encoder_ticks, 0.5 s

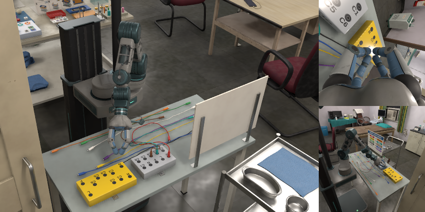R joints -66 116 20 127 -8 -16 35, 488 -205 114, 58 -48 -65, -8 -83 55, 13, tips 0 -16 158, 16 0 158, 0 16 157, -16 0 157. Torso joints 579. Base. Camera 1520 -892 1289, -60 53 -60, 63 77 5
1300,3364,2279,3489,1956,1871,2443,13,0,-16,158,16,0,158,0,16,157,-16,0,157,579,0,0,2048

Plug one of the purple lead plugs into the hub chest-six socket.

1301,3398,2386,3492,1873,1772,2347,13,0,-16,158,16,0,158,0,15,158,-16,0,157,579,0,0,2048
